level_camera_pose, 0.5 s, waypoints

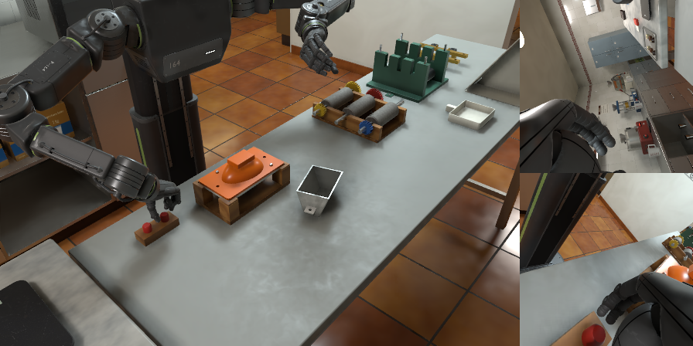R -260 715 828, 0 100 0, 42 0 91, 33, tips 13 16 104, 20 62 105, 6 62 105, -8 34 56, -18 33 50. L 139 439 982, 56 40 -73, 67 31 68, 25, tips 13 -20 104, 18 -59 105, 4 -58 106, -10 -59 102, -23 -60 92. Base. Camera 761, -2 59 80, 100 4 0
R435679457500600500542500591033t500500500i500500500m500500500r500500500l500500500 L535610496556540427567531568025t500500500i500500500m500500500r500500500l500500500 B500500500

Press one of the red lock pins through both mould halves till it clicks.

R435680457500600499542501591023t500505500i500495500m500495500l500501500 L535610496556540427567531568026i500499500
